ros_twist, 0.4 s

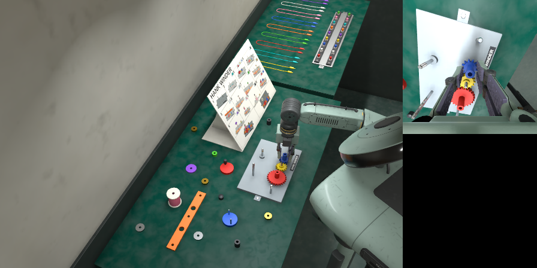R 582 -151 58, 0 0 -100, -75 -67 0, 29. Base. Camera -140 713 1361, 57 -38 -73, -60 -80 -6

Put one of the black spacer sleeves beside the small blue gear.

twist: {linear: {x: 0.034, y: -0.019, z: 0.076}, angular: {x: 0.00, y: 0.00, z: -0.02}}
gripper: {position: 0.029}
cmd_vel: {linear: {x: 0.000, y: 0.000}, angular: {z: 0.000}}
